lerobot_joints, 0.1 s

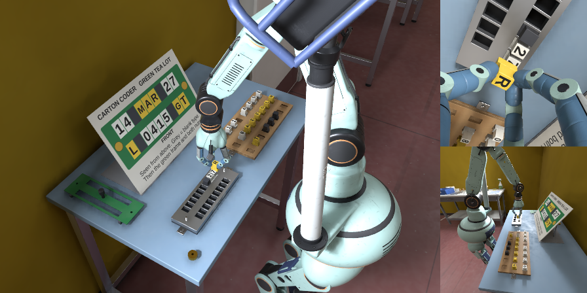R joints -30 12 131 -8 31 24, 293 172 91, 0 -1 -100, 98 21 0, 11, tips 0 -25 147, 6 4 146, -6 4 146. Torso joints 283. Base. Camera -329 809 1049, 48 -52 -71, -74 -68 0
{"j1.pos": -29.7, "j2.pos": 12.1, "j3.pos": 131.3, "j4.pos": -8.0, "j5.pos": 30.8, "j6.pos": 24.3, "grip.pos": 7, "thumb_x.pos": 0.0, "thumb_y.pos": -25.2, "thumb_z.pos": 146.7, "index_x.pos": 5.9, "index_y.pos": 4.2, "index_z.pos": 145.9, "middle_x.pos": -6.4, "middle_y.pos": 3.9, "middle_z.pos": 145.5, "t1.pos": 282.8, "forward.pos": 0.0, "left.pos": 0.0, "turn_left.pos": 0.0}

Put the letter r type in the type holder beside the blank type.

{"j1.pos": -35.1, "j2.pos": 15.2, "j3.pos": 127.3, "j4.pos": -7.7, "j5.pos": 31.9, "j6.pos": 29.2, "grip.pos": 0, "thumb_x.pos": 0.0, "thumb_y.pos": -14.6, "thumb_z.pos": 142.4, "index_x.pos": -3.6, "index_y.pos": -3.5, "index_z.pos": 139.4, "middle_x.pos": 2.3, "middle_y.pos": -2.7, "middle_z.pos": 139.4, "t1.pos": 282.8, "forward.pos": 0.0, "left.pos": 0.0, "turn_left.pos": 0.0}
